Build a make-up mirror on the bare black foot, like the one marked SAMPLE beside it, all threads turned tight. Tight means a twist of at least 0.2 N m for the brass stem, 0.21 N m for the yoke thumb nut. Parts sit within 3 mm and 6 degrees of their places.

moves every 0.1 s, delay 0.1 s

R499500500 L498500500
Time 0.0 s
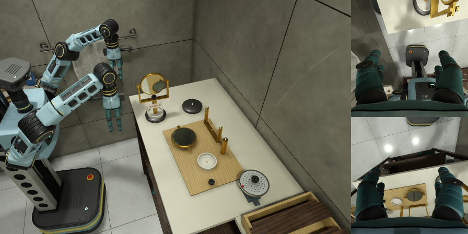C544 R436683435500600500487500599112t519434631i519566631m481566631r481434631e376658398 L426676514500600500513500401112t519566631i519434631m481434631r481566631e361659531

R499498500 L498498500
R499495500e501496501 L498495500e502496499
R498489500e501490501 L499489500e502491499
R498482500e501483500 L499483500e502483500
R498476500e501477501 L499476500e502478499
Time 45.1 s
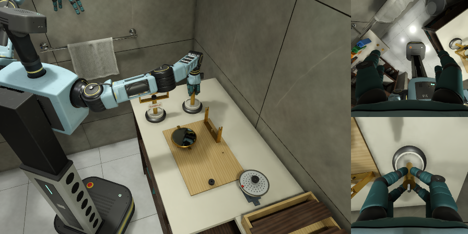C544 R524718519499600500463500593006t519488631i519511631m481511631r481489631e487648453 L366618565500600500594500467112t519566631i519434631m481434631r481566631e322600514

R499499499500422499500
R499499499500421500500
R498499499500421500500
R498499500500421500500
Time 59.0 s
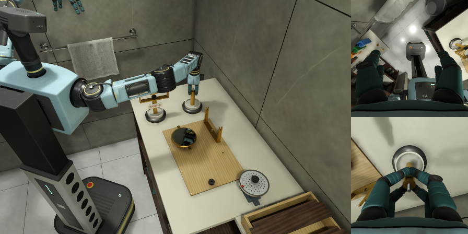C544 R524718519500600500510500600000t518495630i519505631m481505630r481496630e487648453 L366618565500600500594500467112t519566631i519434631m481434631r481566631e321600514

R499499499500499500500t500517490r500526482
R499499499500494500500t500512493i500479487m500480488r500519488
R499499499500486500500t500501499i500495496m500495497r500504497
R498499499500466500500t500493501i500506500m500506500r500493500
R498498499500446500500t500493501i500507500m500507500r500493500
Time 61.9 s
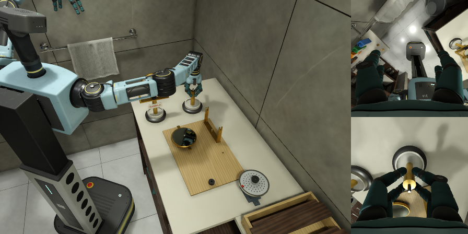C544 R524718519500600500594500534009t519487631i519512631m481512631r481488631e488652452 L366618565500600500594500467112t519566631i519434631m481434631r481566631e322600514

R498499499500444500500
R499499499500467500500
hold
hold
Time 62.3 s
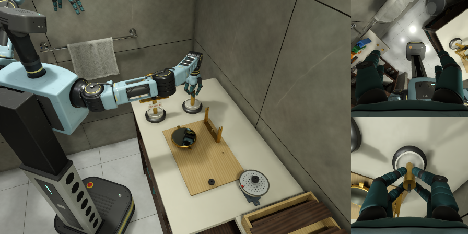C544 R524718519500600500567500574009t519487631i519512631m481512631r481488631e488652452 L366618565500600500594500467112t519566631i519434631m481434631r481566631e322600514

hold
hold
R498499499500502500500t500505500i500496500m500495500r500505500
R498499499500504500500
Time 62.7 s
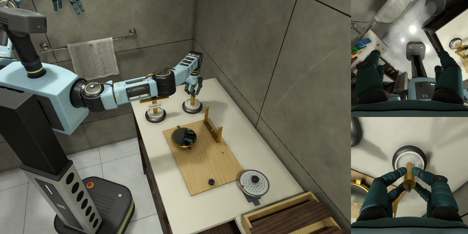C544 R524718519500600500567500574007t519488631i519512631m481512631r481488631e488652452 L366618565500600500594500467112t519566631i519434631m481434631r481566631e322600514

R498499499500506500500t500505500i500496500m500495500r500505500
R499499499500507500500t500505500i500496500m500495500r500505500
R499498499500507500500i500496500m500496500
R499498499500510500500t500505498i500493497m500492496r500508496
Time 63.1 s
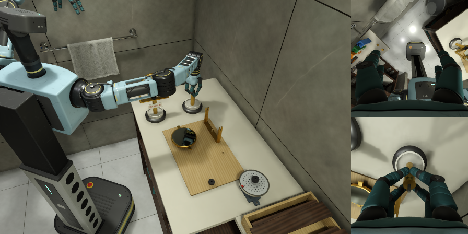C544 R524718519499600500572501570000t519494631i519508631m481507632r481493632e488652452 L366618565500600500594500467112t519566631i519434631m481434631r481566631e322600514

R498499499500518499500t500513493i500481490m500480489r500520489
R498499500500529499500t500519488i500472482m500471481r500529481
R498499499500546499500t500519488i500471481m500470480r500530480
R498498499500562500500t500518489i500472482m500471481r500529481
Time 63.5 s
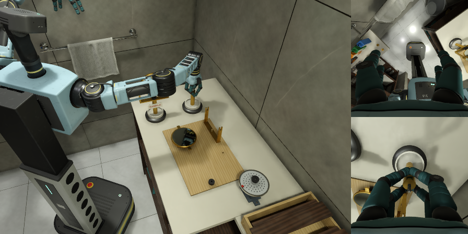C544 R524719519500600500591500541000t519496630i519506630m481505631r481495631e488652452 L367618565500600500594500467112t519566631i519434631m481434631r481566631e322600514

R498499499500574500500t500519489i500470480m500470479r500530479e499498504
R498499500500580500500t500521487i500467477m500467476r500533476
R499498500500582500500t499523485i500465473m500464472r500536472
R498498500500582499500t499525484i500463471m500463470r500537470
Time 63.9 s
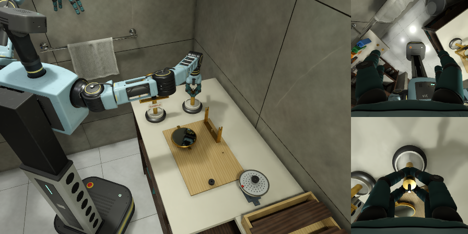C544 R524719519499600500591500459000t519496630i519506630m481505631r481496631e488651452 L366618565500600500594500467112t519566631i519434631m481434631r481566631e322600514

R498498499500582499500
R498499499500582499500
R498499499500583500500e499498503
R498499499500583500500
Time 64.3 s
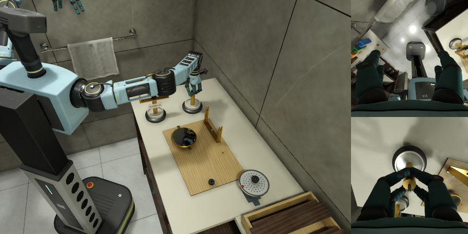C544 R524719519500600500526500403000t519496630i519505630m481505631r481496630e488651452 L367618565500600500594500467112t519566631i519434631m481434631r481566631e322600514

R499498500500583500500
R499498500500582499500
R498498500500582499500
R498498499500582499500e499496503
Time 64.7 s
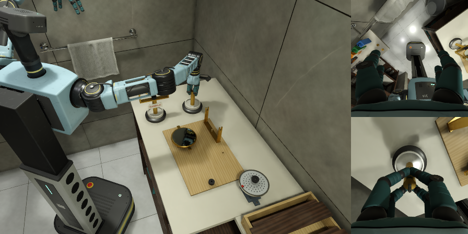C544 R524719519500600500442500419000t519496630i519505630m481505631r481496630e488650452 L366618565500600500594500467112t519566631i519434631m481434631r481566631e322600514

R498499499500583500500
R498499499500583500500
R498498499500583500500
R498498499500582500500
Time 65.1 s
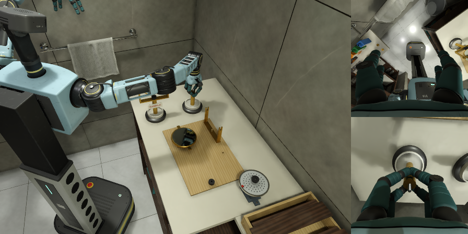C544 R524719519500600500400500494000t519496630i519505630m481505631r481496630e487649453 L367618565500600500594500467112t519566631i519434631m481434631r481566631e321600514

R498498500500582500500
R498499500500582500500
R499499500500582500500i500464471e497496504
R498499499500582500500
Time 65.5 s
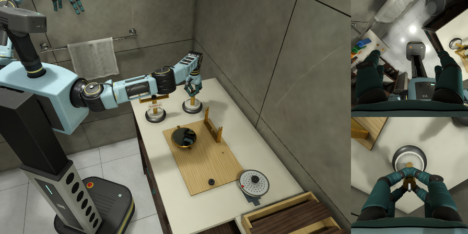C544 R524719519500600500432500573000t519496630i519505630m481505631r481496630e487649453 L366617565500600500594500467112t519566631i519434631m481434631r481566631e321600514

R499499499500583500500
R499499499500579500500
R499499499500558500500
R499499499500534500500
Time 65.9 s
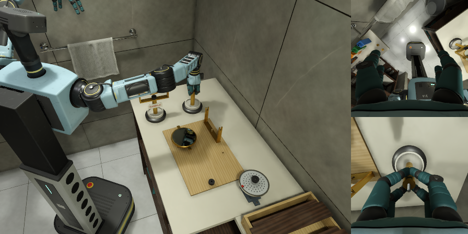C544 R524719519500600500502500600000t519496630i519505630m481505631r481496630e487648453 L366618565500600500594500467112t519566631i519434631m481434631r481566631e322600514

hold
hold
hold
hold
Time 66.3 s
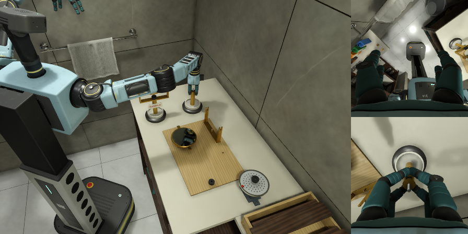C544 R524719519500600500510500600000t519496630i519505630m481505631r481496630e487648454 L366618565500600500594500467112t519566631i519434631m481434631r481566631e322600514

R498499499500498500500t500524484i500464472m500463471r500536471
R498499499500495500500t500515490i500474482m500473481r500526481
R498499499500485500500t500496499i500498496m500497496r500502496
R498499498500474500500t500483501i500516500m500516500r500483500
R498499498500459500500t500482502i500518502m500517501r500482501
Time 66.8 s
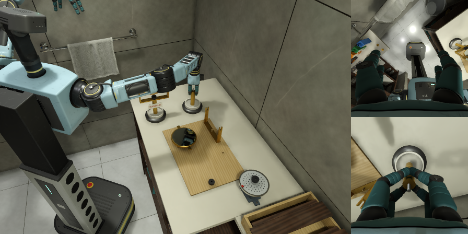C544 R524719519500600500501500600000t519493629i519506629m481506630r481494630e487648453 L367618565500600500594500467112t519566631i519434631m481434631r481566631e322600514

R498498498500447500500i500516502r500484501
R499498499500440500500r500491501
R499499499500437500500m500504500
R499499500501435500500r500499500
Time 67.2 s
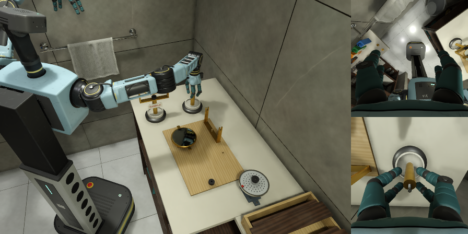C544 R525719519500600500442500581030t519477631i519523631m481522631r481477631e487649453 L366618565500600500594500467112t519566631i519434631m481434631r481566631e322600514

R498499499500435500500e499499502
R498499499500435500500
R498498500500435500500
R497499501500435500500
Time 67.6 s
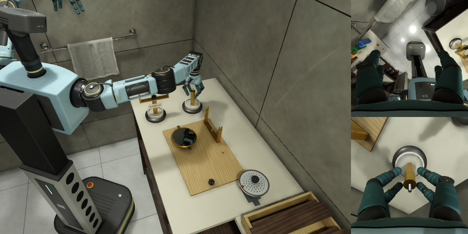C544 R524719519500600500406500533030t519477631i519523631m481523631r481477631e487649453 L367618565500600500594500467112t519566631i519434631m481434631r481566631e322600514

R497499504501434500500
R494499506501434500500
R492499507501438500500
R491499506500454499500
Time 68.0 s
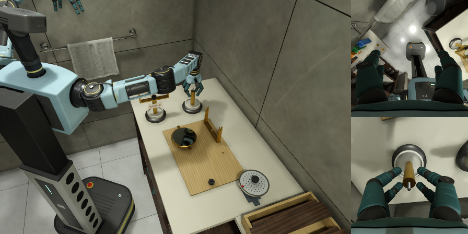C544 R523719521500600500410500456030t519477631i519523631m481523631r481477631e487650454 L367618565500600500594500467112t519566631i519434631m481434631r481566631e322600514

R492499505
R494499504
hold
hold
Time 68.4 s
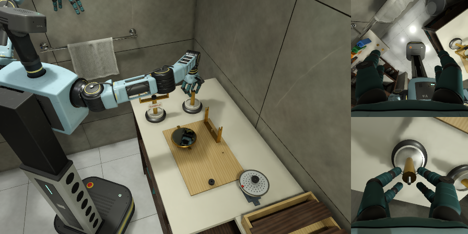C544 R522719522500600500423500437030t519477631i519523631m481523631r481477631e487650455 L366618565500600500594500467112t519566631i519434631m481434631r481566631e322600514

hold
R498498499
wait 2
Rt500506500i500495500m500495500r500504500
hold
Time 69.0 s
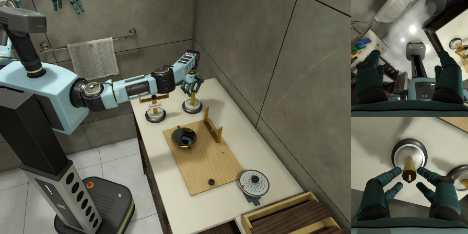C544 R522719522500600500423500437029t519478631i519523631m481523631r481478631e487650455 L366618565500600500594500467112t519566631i519434631m481434631r481566631e322600514

Rt500506499m500495500r500504500
Rt500501499i500495500m500495500r500504500
Ri500500499m500495500r500504500
Ri500501500m500495500r500504500
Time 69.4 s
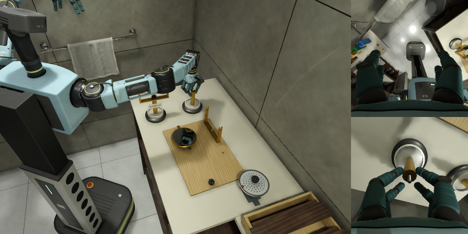C544 R522719522500600500423500437023t519480631i519520631m481516631r481483631e487650455 L366618565500600500594500467112t519566631i519434631m481434631r481566631e322600514

Ri500501500m500495500r500504500
Rt499500500m500495500r500504500
Rm500495500r500504500
Rm500495500r500504500
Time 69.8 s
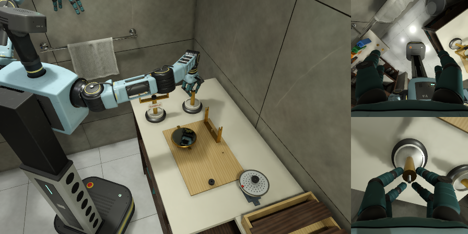C544 R522719522500600500423500437024t518480631i519520631m481510631r481488631e487650455 L367618565500600500594500467112t519566631i519434631m481434631r481566631e321600514

Rm500495500r500504500
Rt501500500m500495500r500504500
Rt501501500i500498500m500499500r500501500
Rt501511496i500482494m500485492r500514493
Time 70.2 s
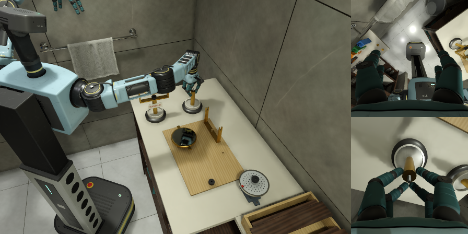C544 R522719522500600500423500437023t519480631i519520631m481506631r481491631e487650455 L366618565500600500594500467112t519566631i519434631m481434631r481566631e321600514

Rt500521491i500468484m500472481r500528482
Rt500527486i500461475m500465472r500535473
Rm500467473
Rt500526487m500467473
Rr500533475
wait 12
R498500499
R498502499
R498504499
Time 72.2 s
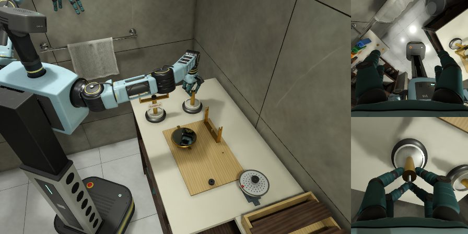C544 R522719522500600500423500437018t519483630i519517630m481503629r481494629e487650455 L366618565500600500594500467112t519566631i519434631m481434631r481566631e321600514

R499506499500501500500
R499507500500503500500
R500508500500507500500
R501508501500515500500
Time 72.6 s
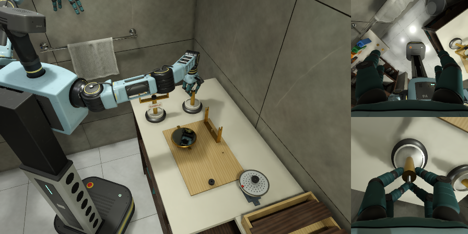C544 R522719522501600500421501438018t519483630i519517630m481503629r481494629e487650455 L366617564500600500594500467112t519566631i519434631m481434631r481566631e322600515

R502508501500524501500
R503508502500531501500
R504508501501534501500
R503508501501530501500
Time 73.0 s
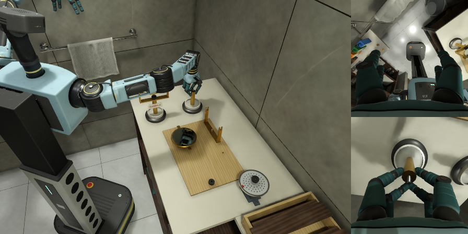C544 R523719523501600499407500463018t519483630i519517630m481503629r481494629e486651457 L366618564500600500594500467112t519566631i519434631m481434631r481566631e322600515

R502508500501523501500
R501508500500514501500
R500508500500508500500
hold
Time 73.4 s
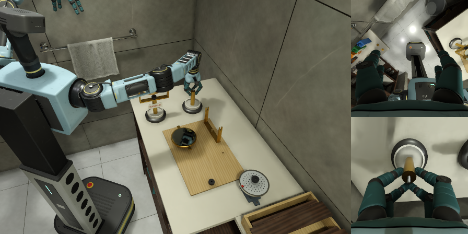C544 R523719523500600499402500481018t519483630i519516630m481503629r481494629e486651458 L366618564500600500594500467112t519566631i519434631m481434631r481566631e322600515

hold
hold
hold
R501507500501510501500e499501502
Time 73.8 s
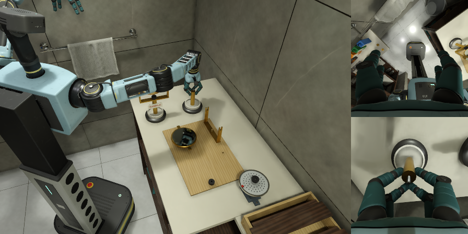C544 R524719523501600499402501483018t519482630i519516630m481503629r481494629e486651458 L366618564500600500594500467112t519566631i519434631m481434631r481566631e322600515

R502507500501517501500e498499503
R502507500501517501500
hold
hold
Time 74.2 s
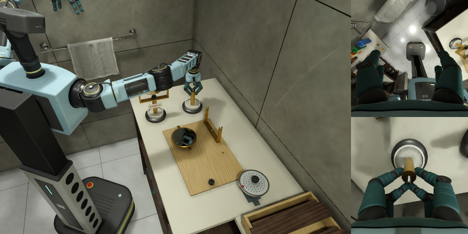C544 R524719523500600499400500498018t518483630i519516630m481503629r481494629e485650459 L366618564500600500594500467112t519566631i519434631m481434631r481566631e322601515

R500507499501503500500
hold
hold
hold
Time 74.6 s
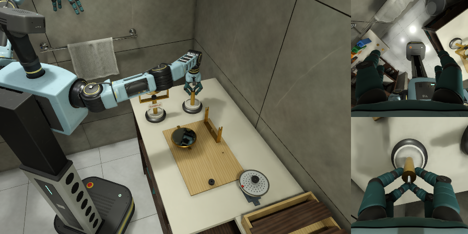C544 R524719523501600499400501499018t518483630i519516630m481503629r481494629e485650459 L366618565500600500594500467112t519566631i519434631m481434631r481566631e322601515

R500507500501507500500
R501507500501513501500
R501507500500514501500
hold
hold
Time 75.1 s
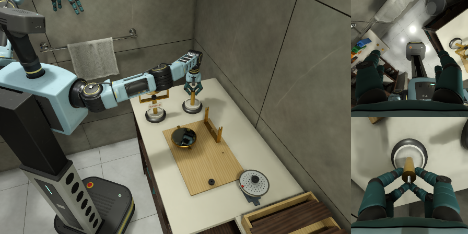C544 R525719523500600499401500510018t518483630i519516630m481503629r481494629e485650460 L366617564500600500594500467112t519566631i519434631m481434631r481566631e322601515

R499507499501502500500
hold
hold
hold
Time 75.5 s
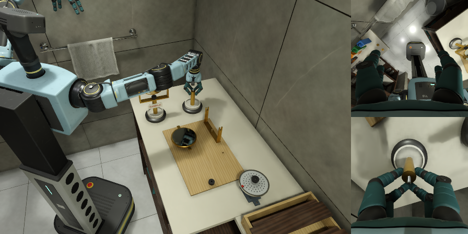C544 R525719523500600499401500511018t518482630i519516630m481503629r481494629e485650460 L366618564500600500594500467112t519566631i519434631m481434631r481566631e322601515

R500507499501507500500
R501507499501512500500
hold
R501507500501508500500
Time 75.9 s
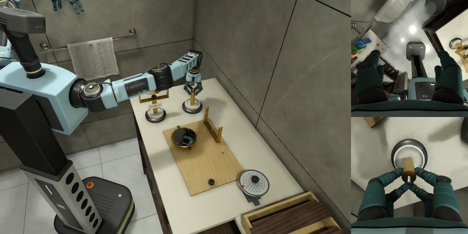C544 R525719523500600499402500519018t518483630i519516630m481503629r481494629e485650460 L366618564500600500594500467112t519566631i519434631m481434631r481566631e322601515

R500507500
hold
hold
hold
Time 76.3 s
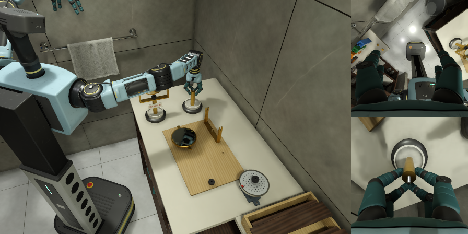C544 R525719523500600500402500521018t518483630i519516630m481503629r481494629e485650460 L366617564500600500594500467112t519566631i519434631m481434631r481566631e322601515

R499506500500497500500t500514495i500479491m500481489r500519490
R498504500500493500500t501500500i500499500m500499500r500499500
R498502500500490500500t500498500i500502500m500502500r500498500
R498500500501489500500t500496500i500504500m500504500r500496500
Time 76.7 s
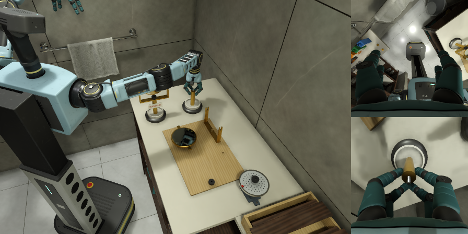C544 R525720523500600499401500514023t518480630i519519630m481505630r481491630e485650460 L366618565500600500594500467112t519566631i519434631m481434631r481566631e322601515

R498497499501488500500t500493500i500507500m500513500r500488500
R497491498501488500500t500492501i500508501m500517501r500487501
R496480498t500497501i500507501m500515501r500489501
R497468497500494500500t500502501i500501501r500493501
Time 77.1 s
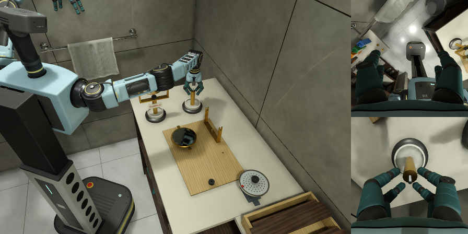C544 R525718523500600500400500503036t518473631i519526631m481519631r481480631e486649458 L366617565500600500594500467112t519566631i519434631m481434631r481566631e322600514

R501457491500496500500
R506452480500495500500m500502500
R516459458500492500500
R525471437500488500500i500499500m500501500
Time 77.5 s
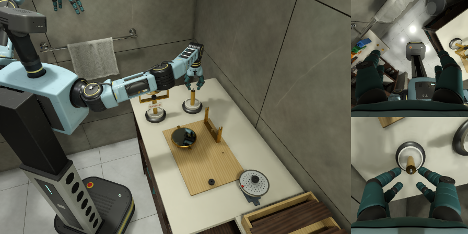C544 R527705519500600500400500498032t518476631i519525631m481523631r481477631e487645452 L366618565500600500594500467112t519566631i519434631m481434631r481566631e322600514

R531485420500485500500
R534496413500482500500
R534507412499482500500
R532516417499483500500
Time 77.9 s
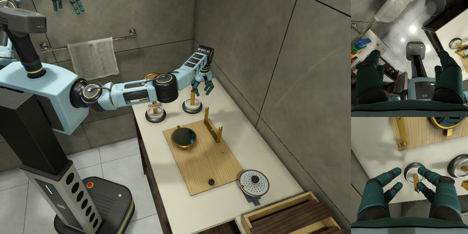C544 R539702490500600501402500478032t518476631i519524631m481524631r481476631e490647432 L367617564500600500594500467112t519566631i519434631m481434631r481566631e322600514

R526520431499486500500
R519519448499489500500
R511513468
hold
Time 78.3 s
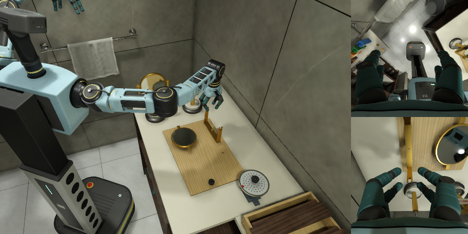C544 R545707475500600500405500468032t518476631i519524631m481524631r481476631e489652421 L366617565500600500594500467112t519566631i519434631m481434631r481566631e322600515

R501502493
hold
hold
hold
hold
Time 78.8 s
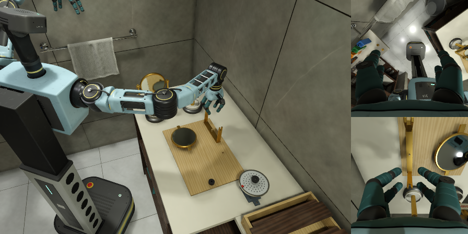C544 R545708473500600500406500467032t518476631i519524631m481524631r481476631e489652421 L366618565500600500594500467112t519566631i519434631m481434631r481566631e322600515

hold
R498508500
R499519500
R499532499
R499541499
